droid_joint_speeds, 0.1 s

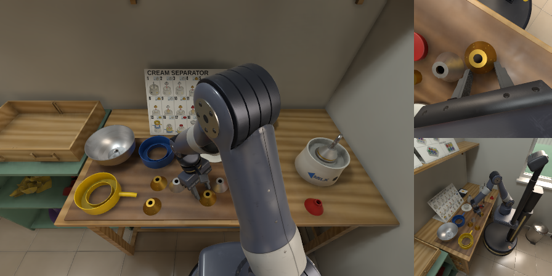R joints -34 39 100 -5 59 -11, 345 172 27, -22 -24 -95, -74 67 0, 46. Torso joints 436. Base. Head 0 48. Camera 20 155 680, 67 0 -74, 0 -100 0

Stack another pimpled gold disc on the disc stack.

[-0.09, -0.21, 0.41, -0.26, -0.26, -0.43, 0.61, 0.000, 0.000, 0.000, 0.00, 0.00, 0.00]
